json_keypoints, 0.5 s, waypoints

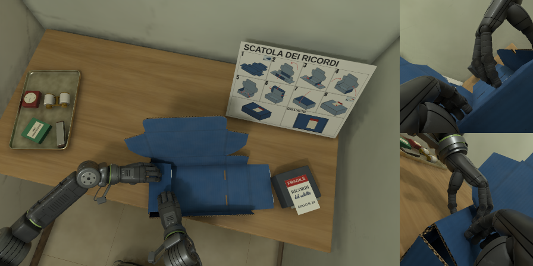R 525 -84 850, 23 21 -95, 81 51 31, 70, tips 13 -2 104, 18 81 105, 4 81 105, -11 82 102, -23 82 89. L 601 -12 851, 17 -46 -87, -29 82 -49, 31, tips 13 -22 104, 18 -64 105, 3 -67 105, -10 -66 102, -23 -61 92. Base. Camera 495 -219 1769, 32 10 -94, 27 -96 -1
{"right": {"points": [497.1, -109.8, 964.3, 488.3, -107.0, 836.4, 561.1, -61.3, 864.3], "thumb": [12.7, -2.3, 104.3], "index": [17.8, 80.9, 105.4], "middle": [3.8, 80.6, 105.0], "ring": [-10.5, 81.6, 102.0], "little": [-23.0, 81.7, 89.0]}, "left": {"points": [580.2, 43.9, 955.0, 593.2, 9.2, 838.1, 608.3, -32.7, 863.4], "thumb": [12.6, -21.8, 104.3], "index": [17.6, -64.5, 105.2], "middle": [2.8, -66.8, 105.3], "ring": [-10.0, -66.1, 102.0], "little": [-23.2, -61.4, 92.0]}, "base": [0.0, 0.0, 0.000]}

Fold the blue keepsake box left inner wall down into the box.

{"right": {"points": [500.7, -108.8, 961.6, 491.8, -106.0, 833.7, 564.5, -60.4, 861.5], "thumb": [12.9, -2.0, 105.0], "index": [17.8, 80.3, 105.5], "middle": [3.8, 80.9, 105.8], "ring": [-10.6, 81.5, 102.0], "little": [-23.0, 81.8, 89.1]}, "left": {"points": [577.4, 66.6, 971.2, 585.5, 29.4, 854.7, 603.0, -9.9, 878.9], "thumb": [12.7, -22.2, 104.2], "index": [17.6, -64.6, 105.3], "middle": [2.8, -66.7, 105.4], "ring": [-10.0, -65.9, 102.0], "little": [-23.3, -61.4, 92.0]}}
